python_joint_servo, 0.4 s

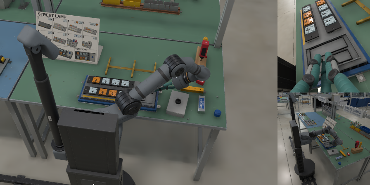R joints 52 2 52 81 -10 116 -33, 415 -242 104, 0 81 -58, 94 20 28, 11. Torso joints 687. Base. Camera -784 -263 1453, 65 6 -76, 14 -99 3
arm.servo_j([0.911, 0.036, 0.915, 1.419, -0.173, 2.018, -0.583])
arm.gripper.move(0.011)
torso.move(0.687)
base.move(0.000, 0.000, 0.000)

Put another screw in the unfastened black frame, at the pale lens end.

arm.servo_j([0.906, -0.056, 0.975, 1.502, -0.027, 2.018, -1.168])
arm.gripper.move(0.007)
